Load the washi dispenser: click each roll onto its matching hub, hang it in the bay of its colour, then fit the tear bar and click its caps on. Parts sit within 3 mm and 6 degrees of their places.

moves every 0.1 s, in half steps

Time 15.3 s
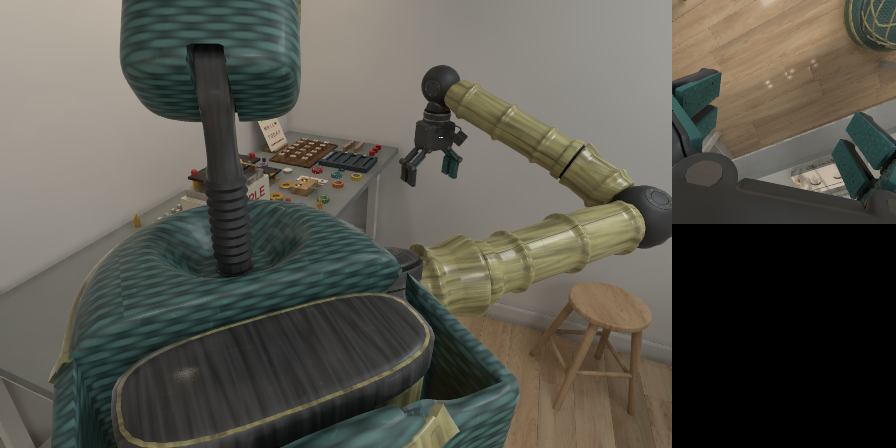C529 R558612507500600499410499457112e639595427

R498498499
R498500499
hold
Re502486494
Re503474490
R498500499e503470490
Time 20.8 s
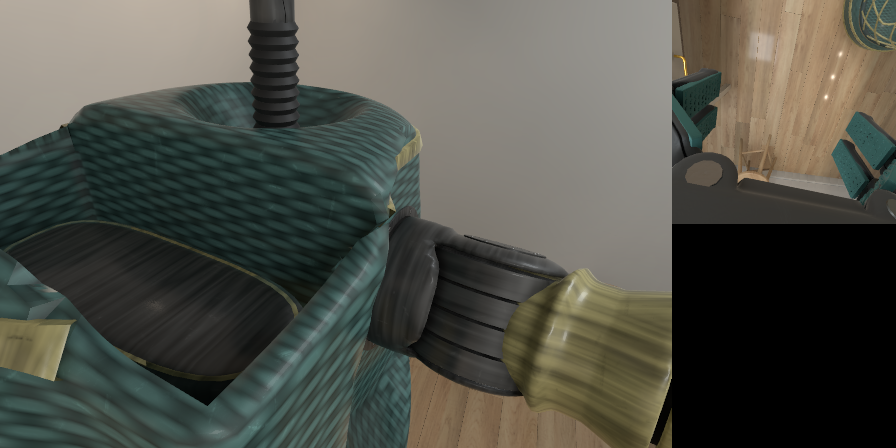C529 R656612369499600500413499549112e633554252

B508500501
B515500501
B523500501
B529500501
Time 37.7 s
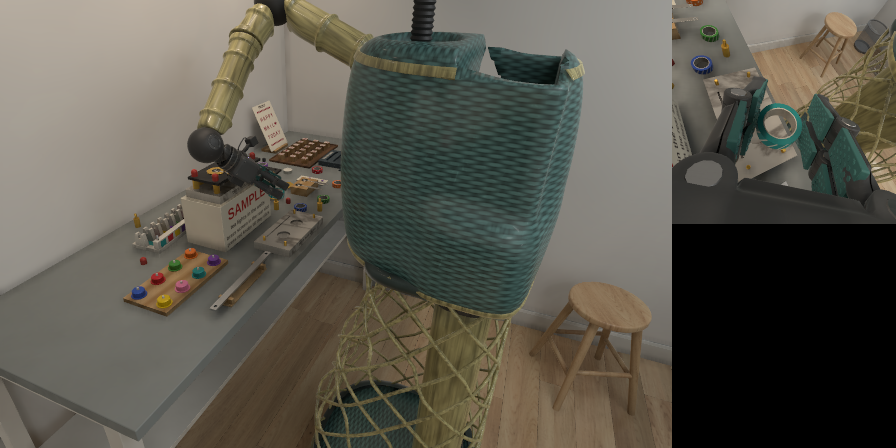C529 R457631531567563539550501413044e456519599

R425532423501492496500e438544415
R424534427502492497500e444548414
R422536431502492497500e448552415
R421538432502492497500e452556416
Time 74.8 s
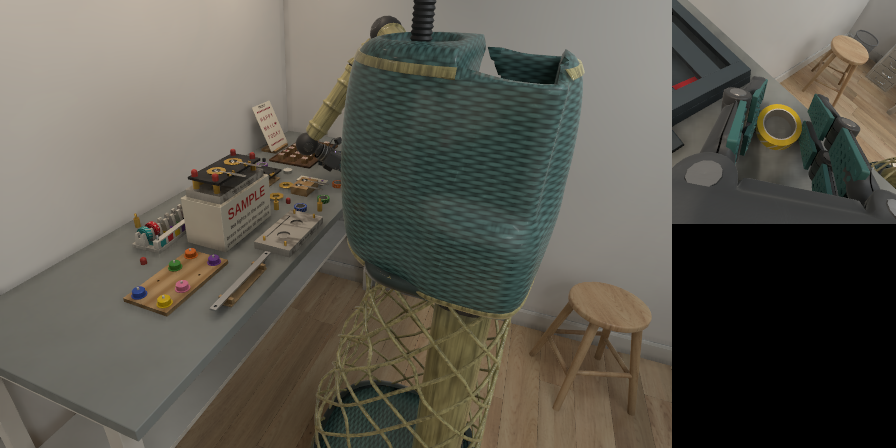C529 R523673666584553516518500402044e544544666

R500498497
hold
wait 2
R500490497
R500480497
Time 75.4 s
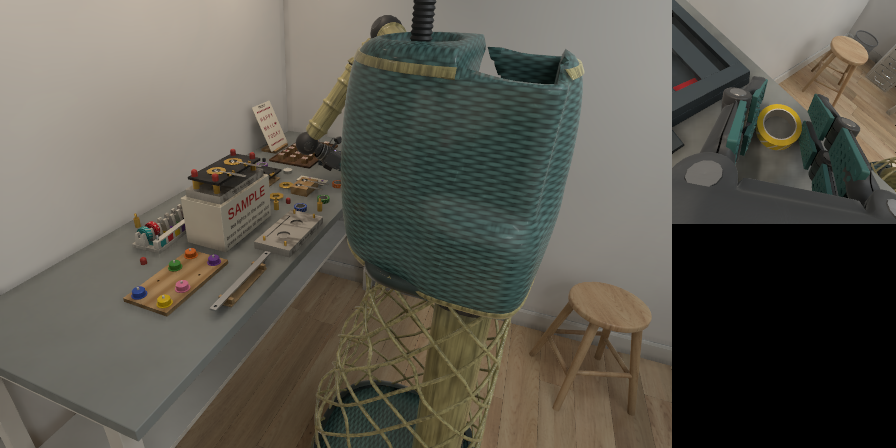C529 R523672666583553516518500402044e545544666

R499464492499502502500e523484499
R495452484e533476499
R486440468500502503500e530470497
R479434450500504503500e519466494
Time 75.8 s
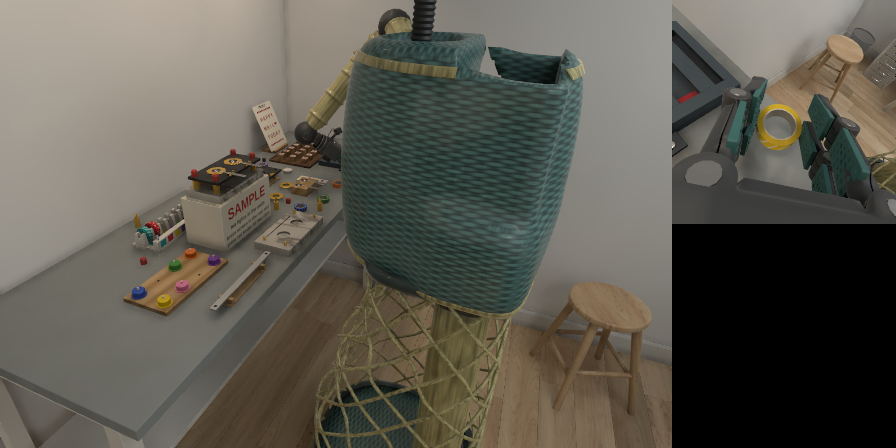C529 R521661661582555514517500401044e551539665

R472434433499504502500e486448485
R466440421499504502500e459438478
R461446415499504502500
R460452409498506503500
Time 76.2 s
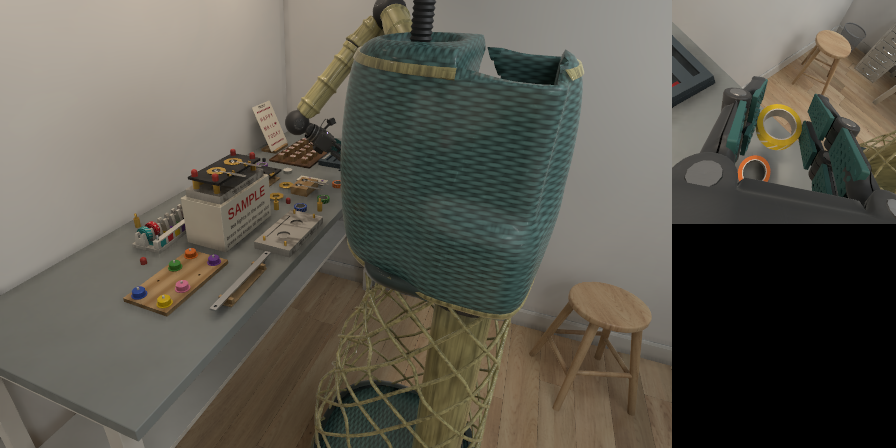C529 R513648644581557512515500401044e545527661

R459458406498506503500e463474486
R458462405499506504500e461480486
R456466404499506504500e453480483
R455466403e447478481
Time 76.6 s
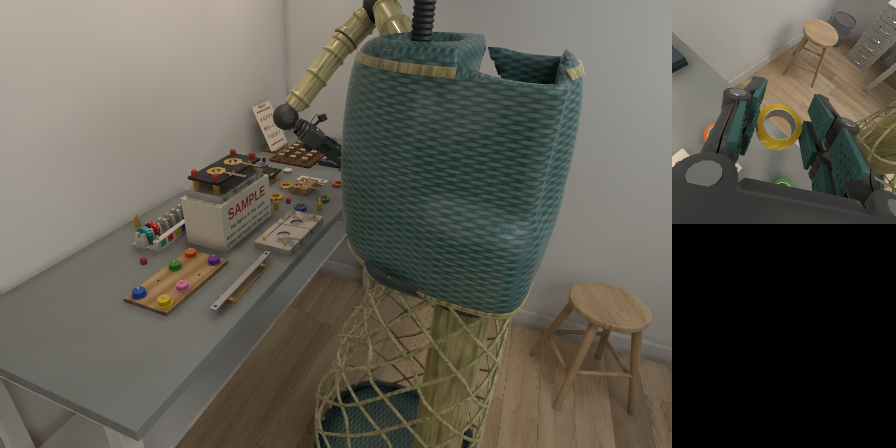C529 R504640624580560510511501401044e536522658

R455466403498504503500e442480478
R455468403498506503500e440480476
R456470404498506503500e438480472
R456472404498506503500e438480470
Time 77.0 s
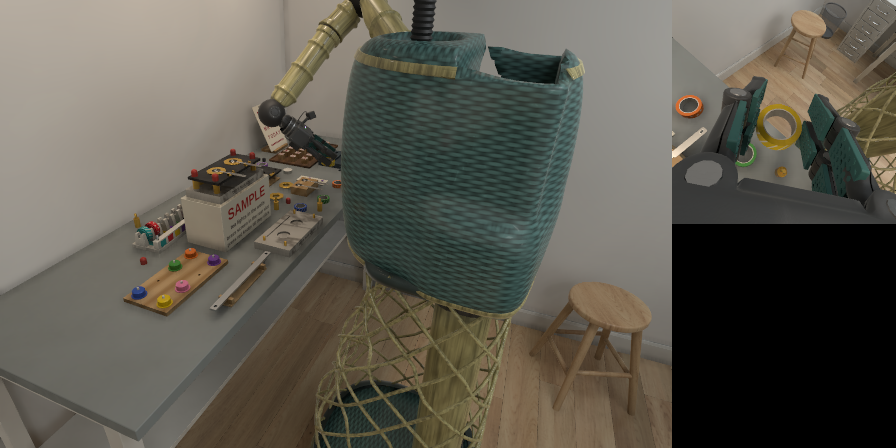C529 R494633603578562507509500400044e523517652

R456470401499506504500e436482466
R454472400499504504500e434480462
R453474401498504503500e432486461
R453476401498506503500e433484456
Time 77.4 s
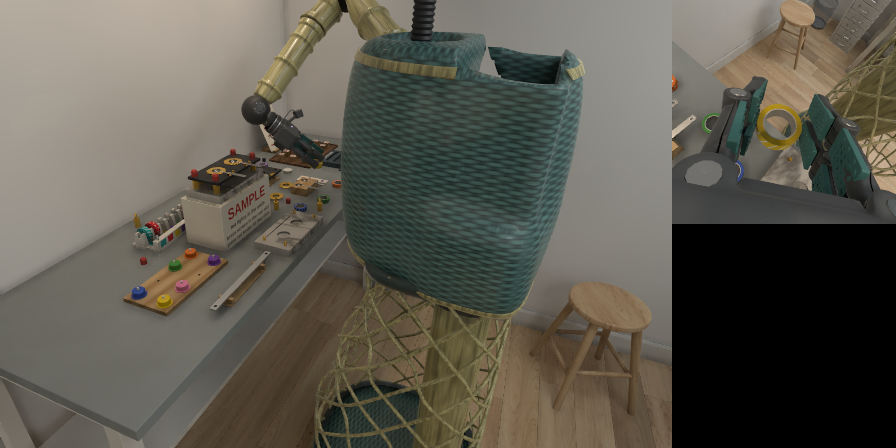C529 R484627582577564505506501400044e508512644

R453478401498506503500e433486453
R451482400498506503500e429492451
R450486402499506502500e427496447
R449490401499506502500e427500444
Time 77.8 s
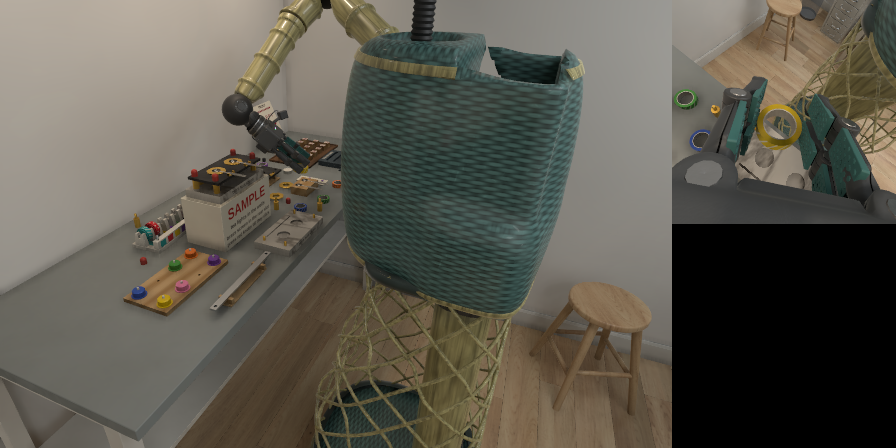C529 R473623561576565503503501400044e493509633

R447494400e427504444
R446498401497506500500e425510440
R446504401498506499500e426516439
R443510404498506499500e427520434
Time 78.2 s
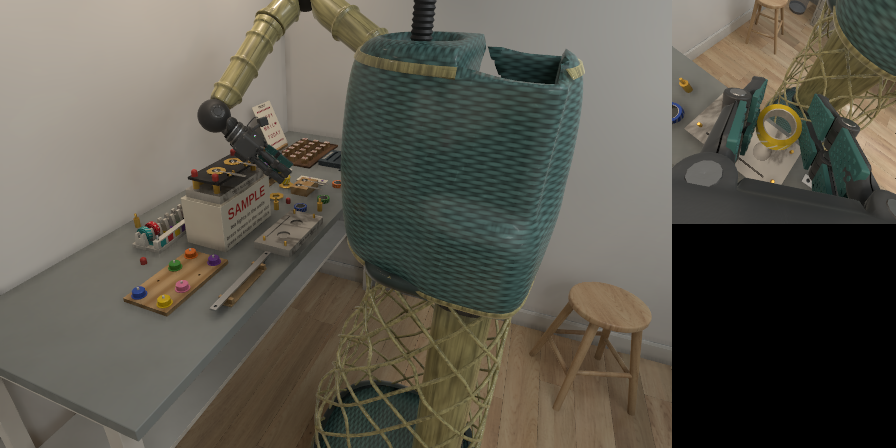C529 R461623540576565500500501400044e476511619

R441516408498506499500e428526433
R437518407498506499500e429532434
R436524408500506497500e431540432
R433528412500506497500e435544430
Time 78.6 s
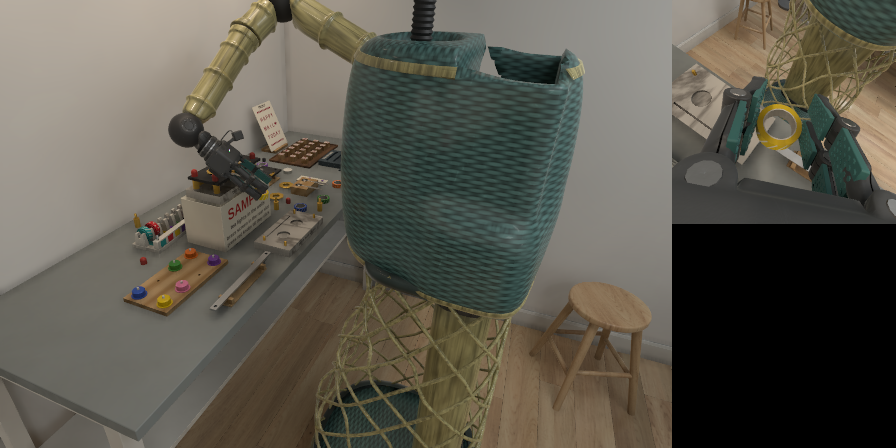C529 R448627520577564497496501400044e461517604

R431532418500504497500e438550432
R430534419498504496500e441554432
R429538421498506496500e445556430
R427540424500506497500e450558429
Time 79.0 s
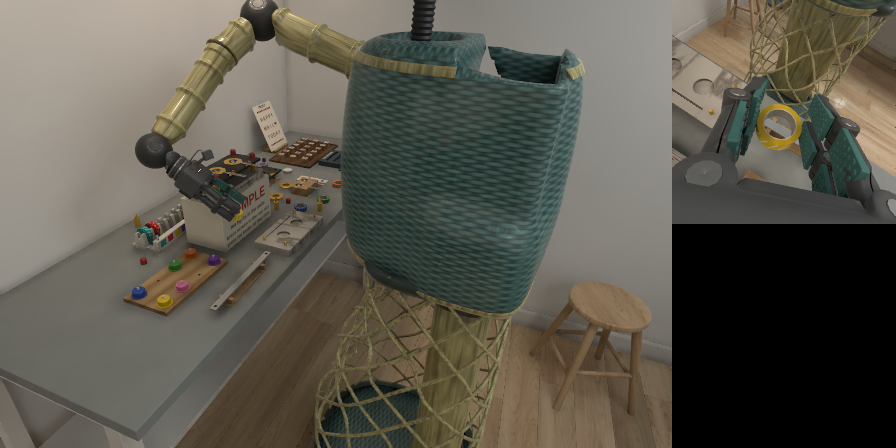C529 R432634504579561495493500400044e447528589

R425540426500506497500e453564429
R423542426498506496500e455568425
R424544427498506496500e460574426
R424544427498506496500e463590431
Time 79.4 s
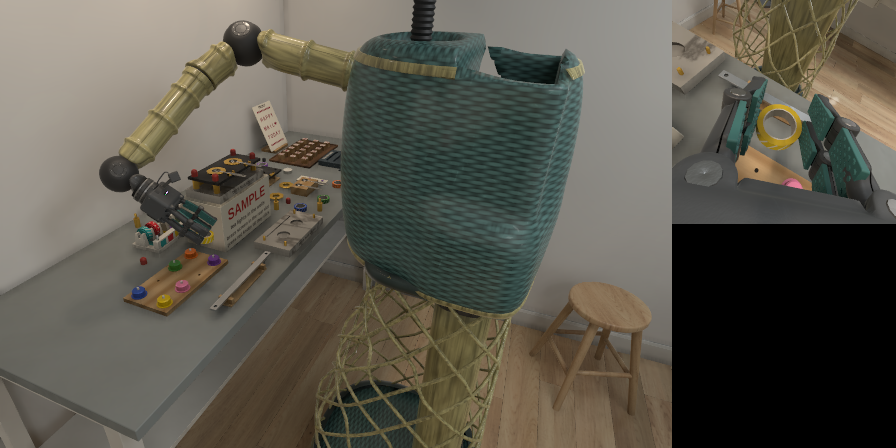C529 R416643488581558491489500401044e438542573

R424544427499506494500e470592429
R425546430499506494500e475582415
R428544433500504497500e480580411
R434542437500504497500
